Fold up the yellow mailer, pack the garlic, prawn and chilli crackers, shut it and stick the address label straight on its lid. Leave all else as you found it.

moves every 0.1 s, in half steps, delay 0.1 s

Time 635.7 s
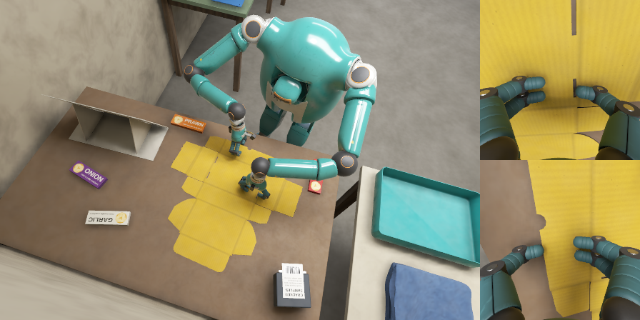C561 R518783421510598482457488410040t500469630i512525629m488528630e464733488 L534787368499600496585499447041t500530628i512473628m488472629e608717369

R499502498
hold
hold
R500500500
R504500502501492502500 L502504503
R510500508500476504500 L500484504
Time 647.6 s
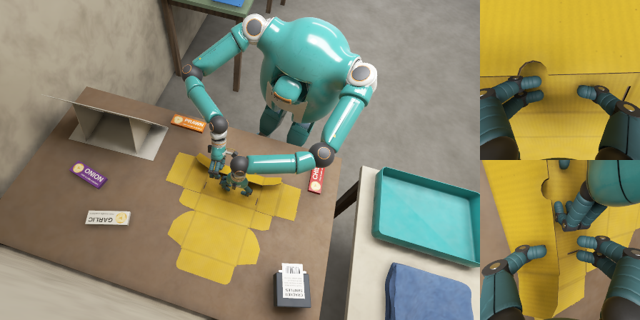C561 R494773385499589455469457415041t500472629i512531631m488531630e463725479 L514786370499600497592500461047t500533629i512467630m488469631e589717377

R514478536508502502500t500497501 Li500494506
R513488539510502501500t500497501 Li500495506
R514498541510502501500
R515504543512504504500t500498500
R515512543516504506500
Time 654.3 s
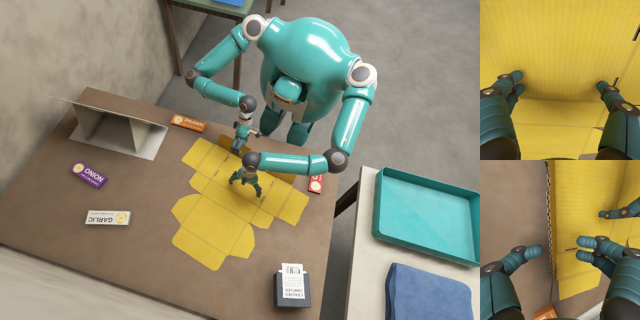C561 R517769415494593463460464416046t500467630i512531631m488531631e464729485 L525782372498600497586500449114t500567646i512435647m488436647e600716371

R495486527483444496500e457462574
R496494531485440498500e459458578
R496496531486438500500e468456577 Lt500497500
R496498531484438501500e474456575
R493500530479440501500e479452575 Lt500497501
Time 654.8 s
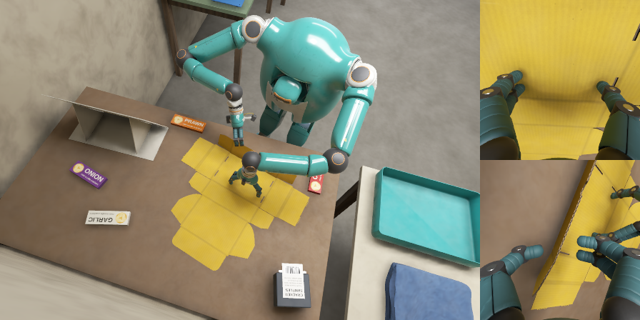C561 R517766421516588454501454411046t500468629i512531631m488531631e455721501 L525782372498600497586500449115t500567645i512435647m488436647e600716371

R488504534472444501500
R483504532467448500500 Lt500496501i500501500
R483506530466454498500 Lt500496501
R484506524467458500500e496448550
R484504520469462500500e496450531
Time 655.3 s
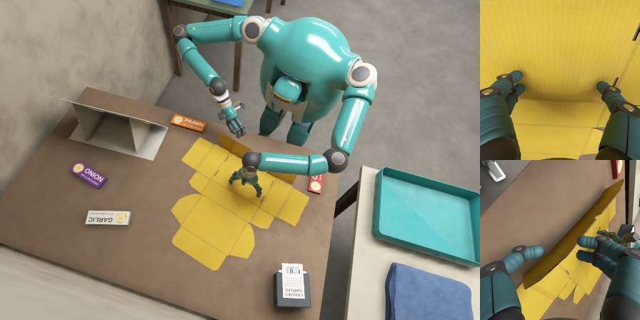C561 R514767430541575448542434437046t500468629i512531631m488531631e452708522 L525782372498600497586500449115t500567645i512435646m488436647e600716371

R485504517472468501500 Lt500496502
R485506517474472500500 Lt500495502
R486506516477472501500e510518534
R488504515478474499500e516540537
R492502514481476500500
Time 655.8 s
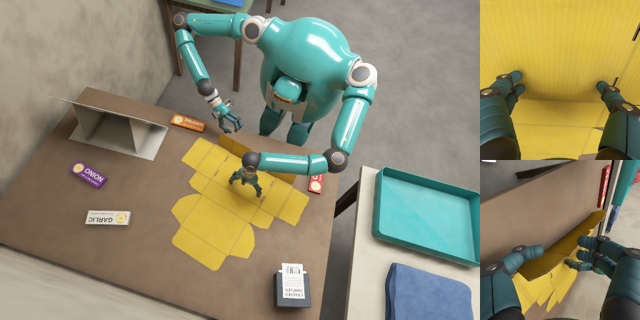C561 R511768435557562446556422471046t500468629i512531631m488531631e452702531 L525782372499600497586499449114t500567645i512435646m488436647e600716371

R495500508488484500500 Li500502501
R498500501 Lt500495501
hold
hold
R489506483
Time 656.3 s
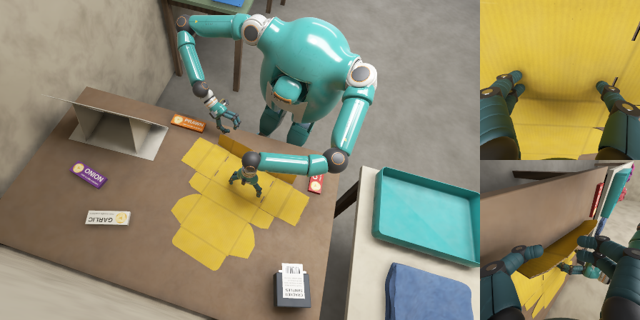C561 R510768437564556448558420485046t500468629i512531631m488531631e454707535 L525782372499600497586500449114t500567645i512434646m488436647e600716371

R479512466 Lt500494502i500503501
R471514454
R466514450
R467504448 Lt500494501
R470494445
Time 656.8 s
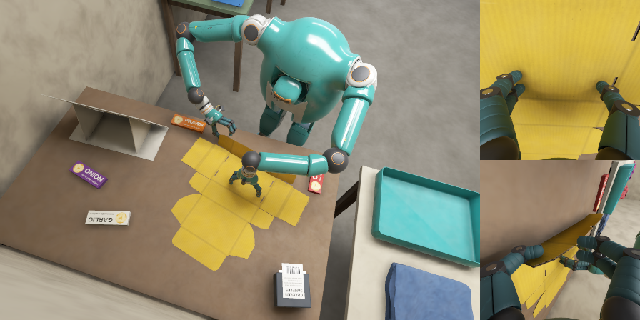C561 R504770429564556448558420484046t500468629i512531631m488531631e454714529 L525782372499600497586499449114t500566646i512435646m488436647e600716371

R477492441e496510453
R487496438e496512446 Li500504501
R504496438e500514443
R517500442e502516444
R532500446498500501500t500499501e503512448
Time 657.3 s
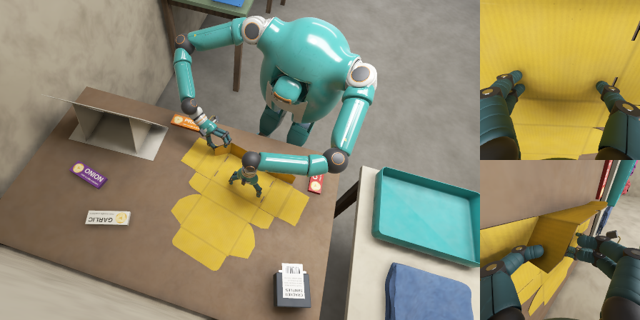C561 R500769413564556448558420484046t500468629i512531631m488531631e454718515 L525782372499600497586500449114t500566645i512435646m488436647e600716371

R544504458
R553504471
R559506484 Lt500493502i500504501
R562510501
R557510511
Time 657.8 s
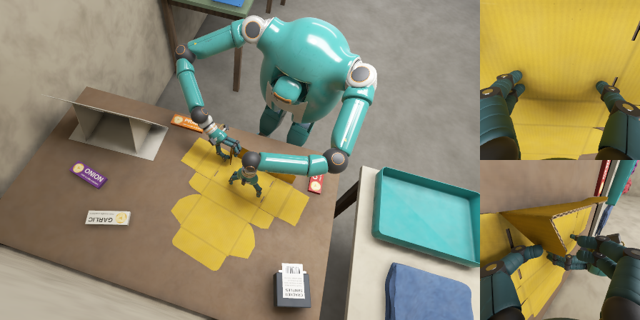C561 R512770403564556447558420485046t500467630i512531631m488531631e455721504 L525782372499600497586500449114t500566645i512435647m488436647e600716371

R535506511
R508500502
R478494495t500501499 Li500505501
R456486490 Lt500493501
R445484495
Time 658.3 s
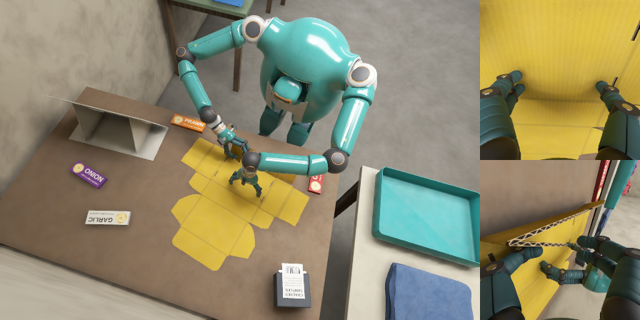C561 R518771404563556447558420485046t500467630i512531631m488531631e455721503 L525782372499600497586499449114t500566646i512435646m488436647e600716371

R441484504e493484519
R442488525e492482536
R444492542501500502500e492480550
R442494544508504509500e488460541
R438490530516508521500
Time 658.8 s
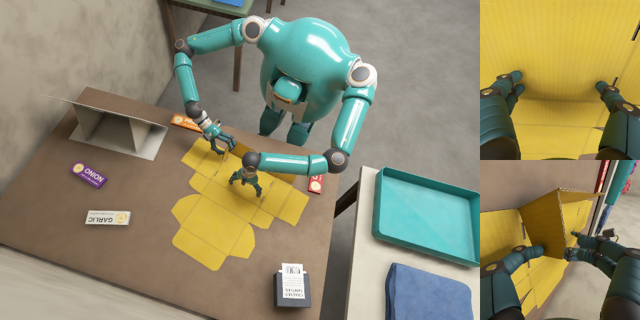C561 R503767409563557448559421485045t500468629i512531631m488531631e453717511 L525782372499600497586499449113t500566645i512435646m488436647e600716371

R432492519522518531500
R426498518528526532500
R427502515530534533500 Lt500494502
R430508509530540533500 Li500505502
R434512504530544528500
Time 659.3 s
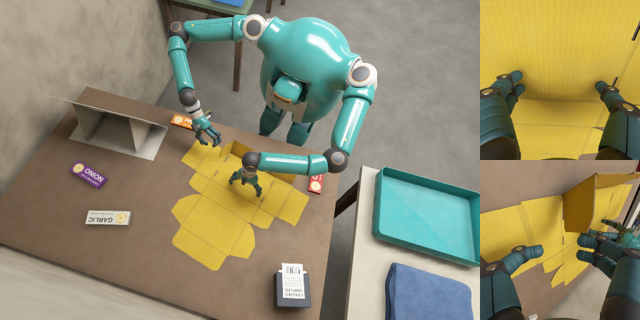C561 R483766416535581453571444457045t500468629i512531631m488531631e449699514 L525782372499600497586499449113t500565645i512435646m488436647e600715371

R436520503531546523500 Lt500495501
R441528500531550518500 Li500505501
R446534496528552515500
R451538498525546513500
R460542500520538509500
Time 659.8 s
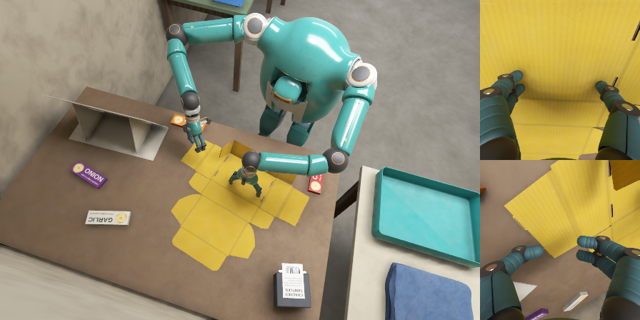C561 R465772417499596471550475417045t500468629i512531631m488531631e449698504 L525782372498600497586500449113t500566646i512436647m488436647e600716371

R472546501513524506500
R485548502507510503500
R494542502
R498532501 Lt500495501i500504501
R500516500
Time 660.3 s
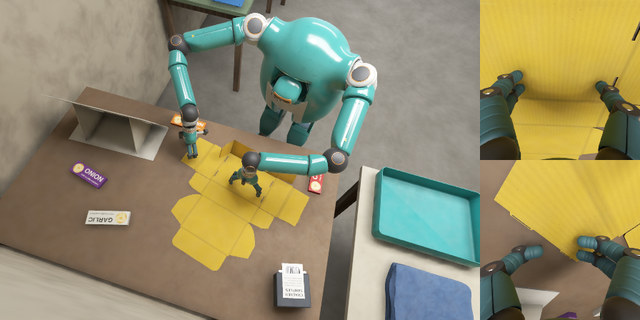C561 R458784418490598482534486407045t500468629i512531631m488531631e451704497 L525782372498600497586500449113t500566646i512436647m488436647e600716371

Rt500499502
hold
Lt500496501
Rt500498503
hold
R503510498
R509508492t500497503
R518506487
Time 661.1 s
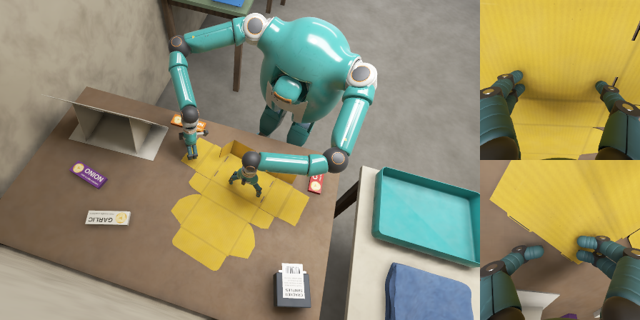C561 R458785417489598482534487407045t500469628i512531631m488531631e451705497 L525782372498600497586500449112t500565646i512436647m488436647e600716371

R523506481499498498500
R523506481t500499503 Li500503500
R518504487t500500502
R515504490t500503502 Lt500496501
R511500495t500504501
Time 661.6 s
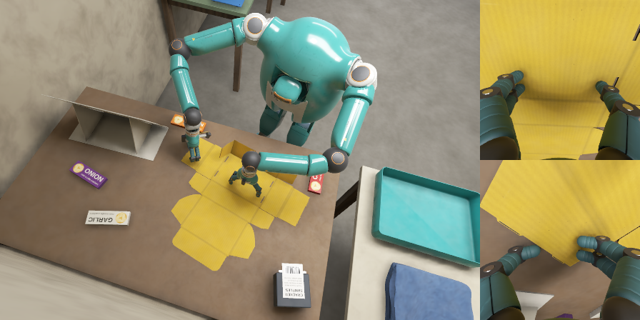C561 R462784414489598483535488407050t500463631i512531631m488531631e452706493 L525782372498600497586500449112t500566645i512437646m488436647e600716371

R511496495495498496500t500506501 Li500501501
R511494495493498497500t500507499
R508490495493500497500 Li500500501
R507484493493500497500t500507498 Li500500501
R507482493493500497500t500507497 Li500499500
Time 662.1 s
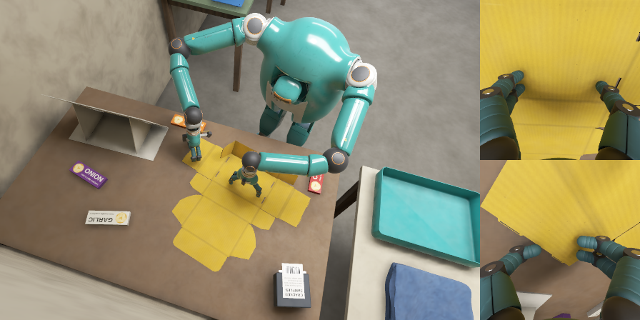C561 R463783414490598480536485408049t500465632i512531631m488531631e452705495 L525782372498600497586500448112t500566645i512437647m488436647e600716371

Rt500508497
R507496496t500507497 Li500499500
Rt500507497
Rt500506497 Lt500497501
Rt500506497 Li500499500
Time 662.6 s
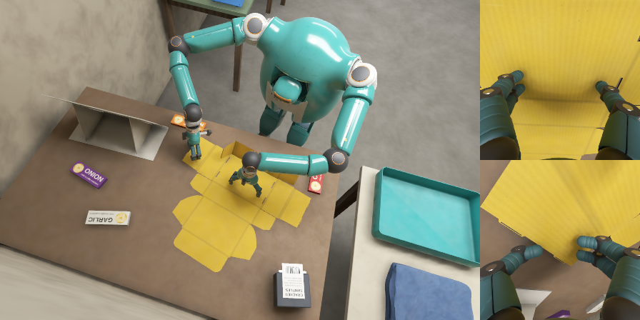C561 R463781414491597478535483408047t500467631i512531631m488531631e451704496 L525782372498600497586500449112t500566645i512436647m488436647e600716371

Li500499500
R506498494
R511490491496498498500t500505499 L501514502
R516480488491498496500t500504499 L501518502t500496501
R521466484484498494500e494482516
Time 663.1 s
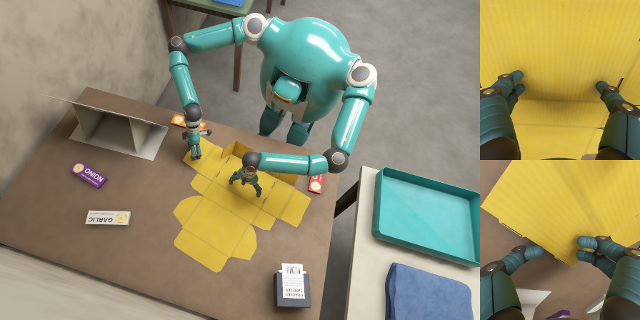C561 R463780414491597478536482408046t500468629i512531631m488531631e451704496 L525782372498600497586500448113t500566645i512436647m488436647e600716371

R527456483479496490500t500505499 Li500498500
R534452479476494489500
R538456478475496490500 Li500497500
R545468474481496493500t500506500
R549482469491494494500
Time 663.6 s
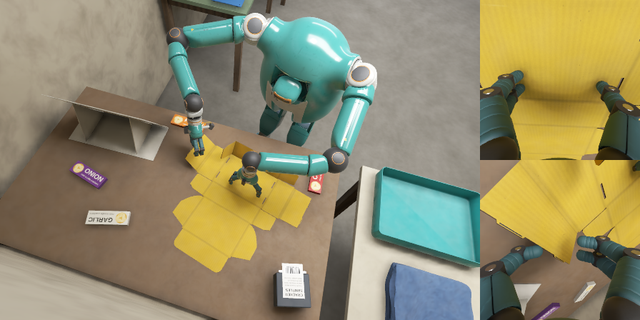C561 R469769411498592461537464414046t500468629i512531631m488531631e449699503 L525782372498600497586500448113t500567645i512436647m488436647e600716371

R552492470499484498500 Li500497499
R551496475504472502500t500501501
R552502477508464505500t500500501 Li500497499
R552508477510464505500t500499500
R551520480515464509500t500499500
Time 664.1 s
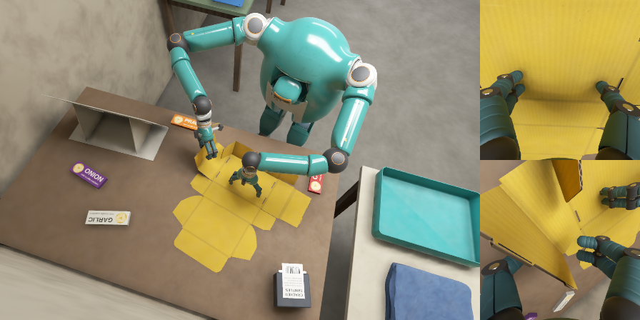C561 R482766404505592461552464423043t500471630i512531631m488531631e451701494 L525782372498600497586500449113t500566645i512436646m488436647e600716371

R543528482517466513500
R526518488513480509500 Li500497500
R506506498505492504500t500500501
R482492513499486503500 Lt500496502
R463482524497478502500
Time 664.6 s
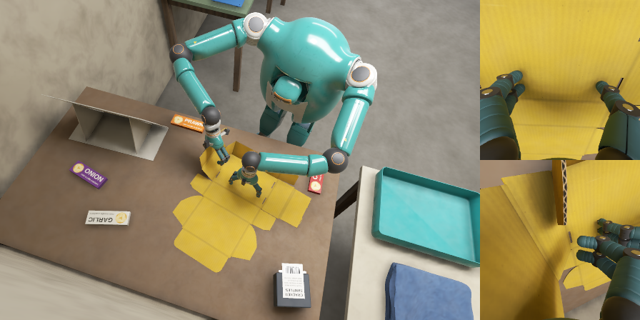C561 R490770401506596473571477433045t500468631i512531631m488531631e454703482 L525782372499600497586500448113t500566645i512435646m488436647e600716371

R451482527493474504500t500500499 L503518501
R448490526493472507500t500499499
R443492526496478509500t500499498e488474545 Li500499500
R443492526499488510500e491472539
R453492523501496509500 Lt500496501
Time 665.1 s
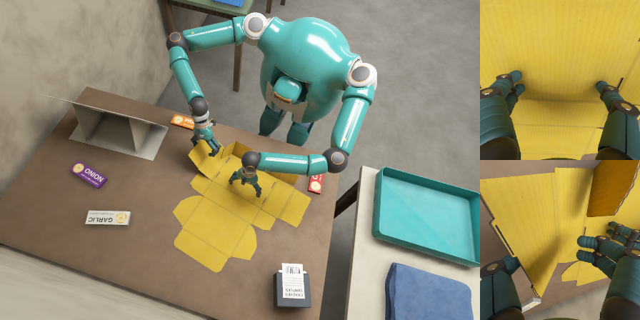C561 R478767408507595470585479452046t500468630i512531631m488531631e450697495 L525782372499600496586499448114t500566646i512434646m488436647e600716371

R467498519504500507500
R482498509 Li500500501
Lt500496500
Li500501500
hold
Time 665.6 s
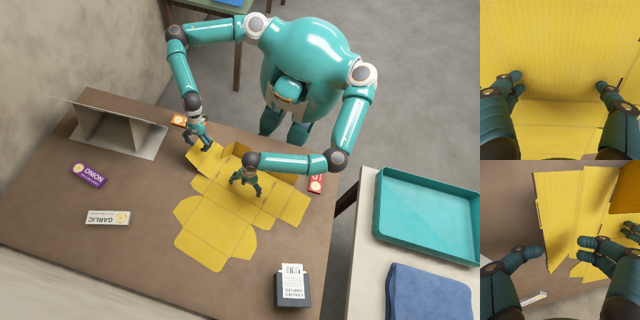C561 R470765412503596472587484453046t500468629i512531631m488531631e449694499 L525782372499600497586499448114t500566646i512434647m488436647e600715371

hold
Li500502500
R499496498t500497503i500505505m500505505 L503514501t500493501i500506501m500504500
R496468493508502502500t500494510i500513516m500513516 L511492498t500487501i500514501m500512500
R493444493515502502500t500481516i500521515m500521515 L520464494
R496456493t500475512i500522509m500523509 L524436489i500513500m500512500
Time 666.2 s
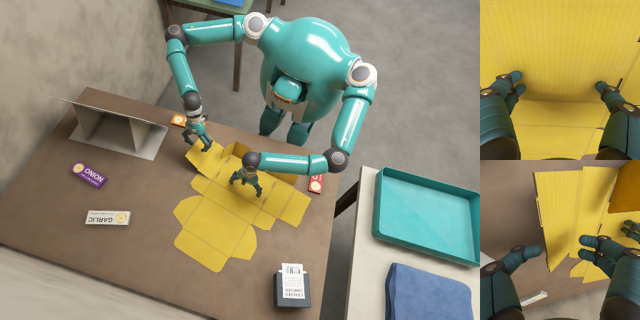C561 R470763412502596474587485452055t500465633i512537638m488537638e450693498 L525782372499600497586499448105t500561645i512438646m488440647e601715371

R502484496504500500500t500475506i500519502m500520502 L531426492502500503500t500496500i500512500m500512499
R515484483509502499500i500513500 L544434496504500510500t500497500i500512496m500512496e563468472
R534474464514502500500i500507500 L559446496503502517500t500495500i500512491m500512490
R560488445514502503500 L572456497505502523500t500492499i500513485m500513485
R577508435509502504500 L578460500507502526500t500491495i500507490m500505492
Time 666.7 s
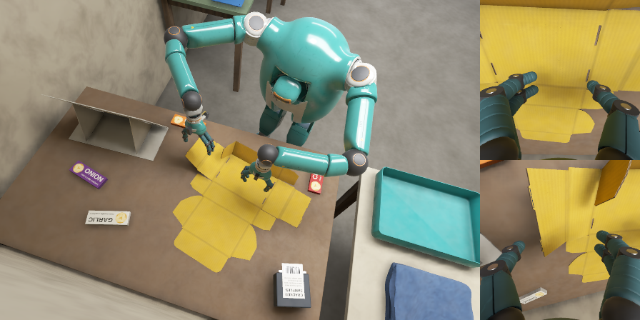C561 R473754408502599483586490450112t500435646i512564647m488564647e451690488 L536764370491600498585507448074t500551646i512460643m488460642e616707364

R584524435508500502500e545514398 L581466505508502528500t500490492i500503494m500503494
R584528435508500502500 L577468510509504530500t500491489i500502497m500502497
R585534437508500502500 L571474526510506531500t500490490i500499500m500499500
R584544442508500502500 L564484542511506533500t500488497i500506497m500506498
R580552447507500503500 L559488555515506535500t500503502i500501499m500501499
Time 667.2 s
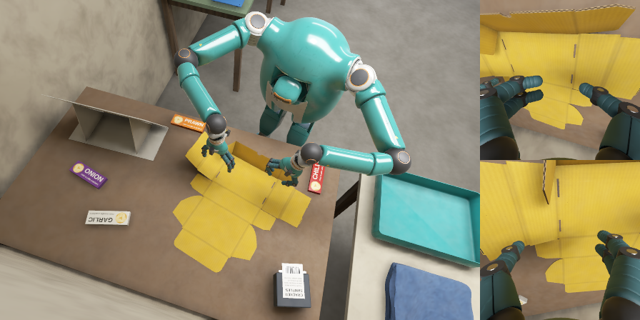C561 R495759390500600492586496449113t500434646i512565647m488564647e464694462 L556754373464593506578533447050t500535634i512468631m488468631e652704366

R573556451506502501500 L555492565516506537500t500502499i500500499
R557564464 L554500567515508535500t500499497i500501500m500501500
R537570476501500502500 L553508566514508534500t500490496i500507498m500507498
R517562489e528528485 L550520561515506531500t500499496i500499500m500499500
R506548498 L548532553514506526500t500502498i500497501
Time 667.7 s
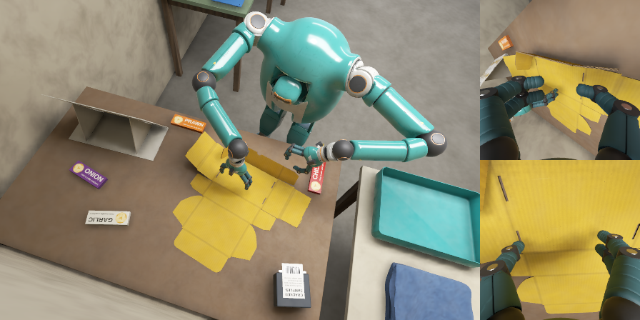C561 R512775379498600498586500448113t500434646i512565647m488564647e481704446 L571753391437575520559563449041t500530632i512472630m488472630e681695381

R502534499 L536550531514504522500
R500530500 L524562511512504519500
R498522501 L512560500509504514500e513566520
L503548493505504508500
L498526494
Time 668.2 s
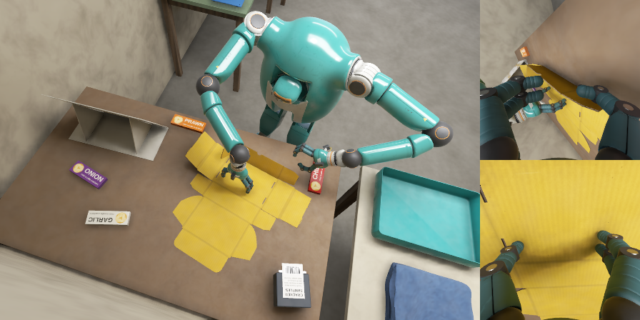C561 R513781378498600497586500449114t500433645i512564646m488564647e483707445 L579765399424558531542579456045t500532630i512469631m488469630e691701391

R497522502 L498508497
Rt500502501
hold
Rt500503501
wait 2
Ri500501501
Rt500504501 L497498495
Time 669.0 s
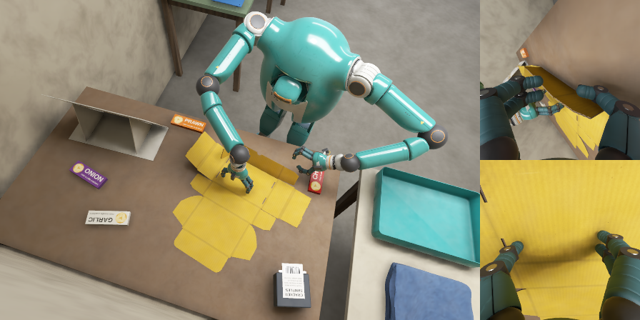C561 R513781378498600497586500449114t500433645i512564646m488564647e483707445 L579768398424556532541580456045t500532630i512469631m488469630e691705392

hold
L498500494
hold
Ri500501500
hold
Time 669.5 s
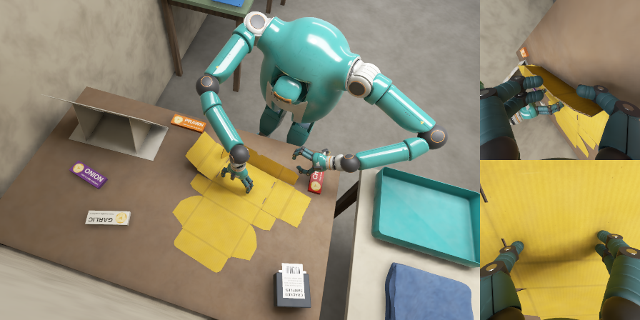C561 R513781378498600497586500449114t500433645i512565647m488564647e483707445 L579768398424556532541580456045t500532630i512469631m488469630e691705392

Rt500504502 L494502490
L487506475
Rt500505502 L480510461
L475512452
L472508449
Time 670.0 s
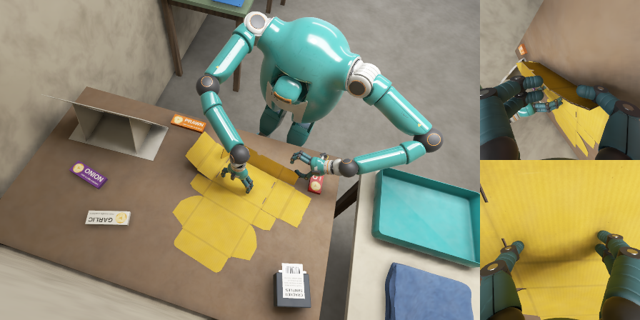C561 R513781378498600497586500449114t500433646i512565646m488564647e483707445 L576769392424556532541580456045t500532630i512469631m488469630e689708390

L471502447
L470498448e470516479
Rt500505501 L465496451e468514475
L459496457e463516476
L453498466t500500499e461520475
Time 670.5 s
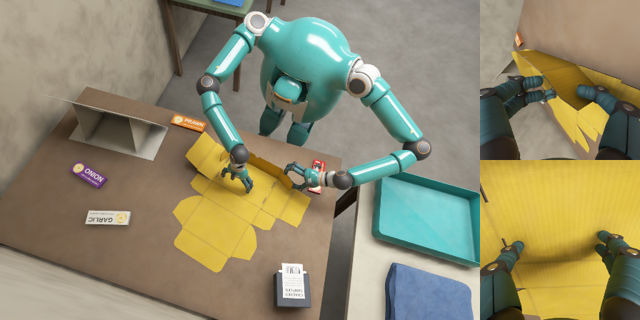C561 R513781378498600497586500449114t500434646i512565646m488564647e483707445 L568770379424556532541580456046t500532630i512469631m488469630e681715385

Rt500505501 L446496475e459518476
Ri500500501 L443500489e457518477
L443498503e459514481
L446504515e462514484
L453506527e469514489
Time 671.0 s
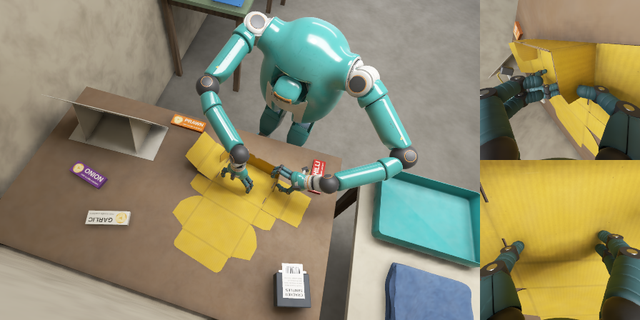C561 R513781378498600497586500449114t500434645i512565647m488564647e483707445 L553769377424556532541580456046t500532629i512469631m488469630e669720379

L460508537501500502500t500500501e476512492
L471510547
L481510552
L490508540
Ri500499500 L495506518
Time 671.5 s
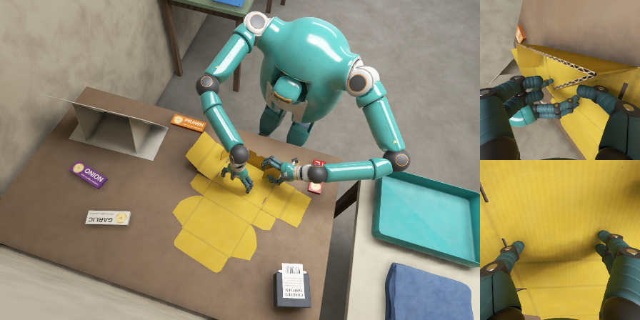C561 R513781378498600497586500449114t500434645i512565647m488564647e483707445 L545771389424556532540580456046t500532630i512469631m488469630e662723377

L501498490
Rt500506502 L508490464
Ri500499501 L516486450
L523484447500500500500
L539486454
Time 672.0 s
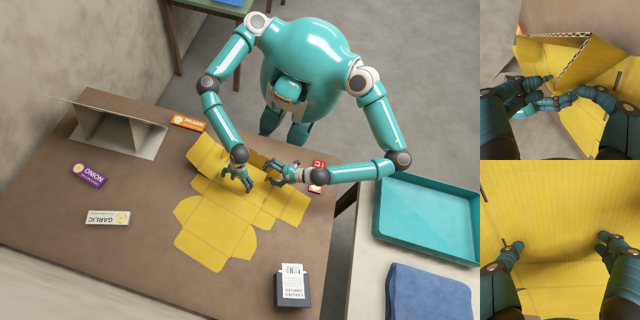C561 R513781378498600497586501449114t500434645i512565646m488564647e483707445 L547769382424556532540580456046t500532630i512469631m488469630e664722377

L559492465
L565494471496498493500e548458512
L560490464491494482500
Ri500498501 L553490452486486471500
L551498446484478463500
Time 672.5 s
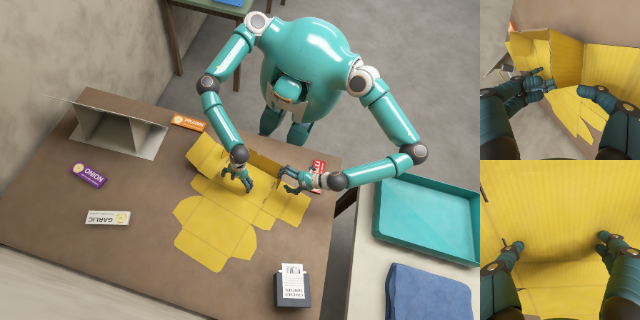C561 R513781378498600497586500449114t500434646i512565646m488564647e483707445 L563766372428564526549574454046t500532630i512469631m488469630e674712379

L548500441484470460500
L542504440486462459500
L536510442489458460500
L533518444493454459500
Ri500498502 L530526446497452462500
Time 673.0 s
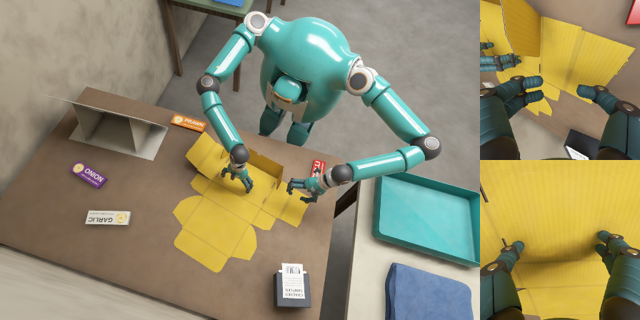C561 R513781378498600497586500449114t500434646i512565646m488564647e483707445 L576767356454589496585543468046t500532630i512469631m488469630e674697376

L525532446500448467500
Rt500507501 L521536451501450471500
L518542458503458475500
L515546467503470482500
Ri500497501 L510550479501484490500
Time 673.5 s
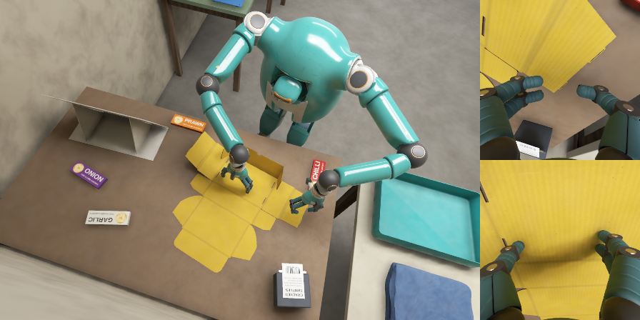C561 R513781378498600497586500449114t500434645i512566647m488564647e483707445 L583778343486598483598515511046t500532630i512469631m488469630e662704370

L508546490500494496500
L504538495
L499524498
Ri500497500 L499512498
hold
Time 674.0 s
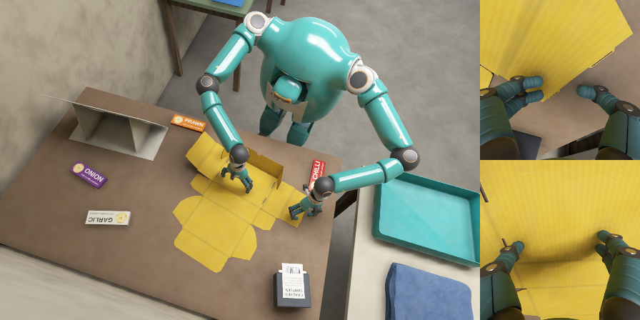C561 R513781378498600497586500449114t500434645i512565647m488564647e483707445 L585786341489598483598514513046t500532630i512469631m488469630e661709371

L499504498
Rt500507502i500496501
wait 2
Ri500496502 L489504505
L480502510
L475502513
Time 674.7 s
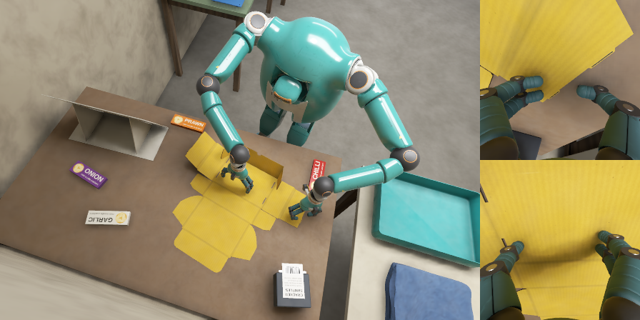C561 R513781378498600497586500449114t500434645i512565646m488565646e483707445 L584786342489598483598513513045t500532629i512469631m488469630e660709371

Rt500507503 L477502512500498500500
L484502508
Rt500508502i500496502 L486500509
L489498509t500496499
L489494509500500504500
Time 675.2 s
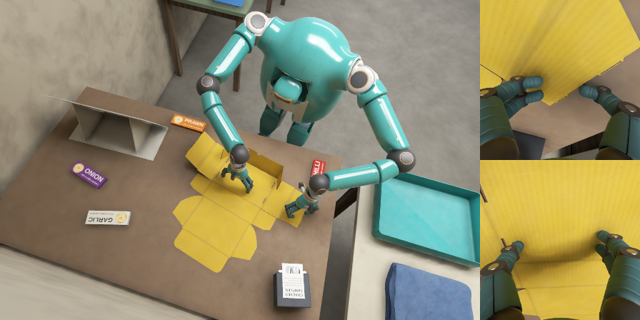C561 R513781378498600497586500449114t500433646i512564647m488565646e483707445 L581785344490598482598513514049t500536631i512469631m488469630e657710370

L488490507500500507500t500494498
Rt500509502 L490486506502500506500t500493497
L488484507502500506500t500491497
Ri500497501 L487484506502500506500t500491496
L487490506502500506500t500490496
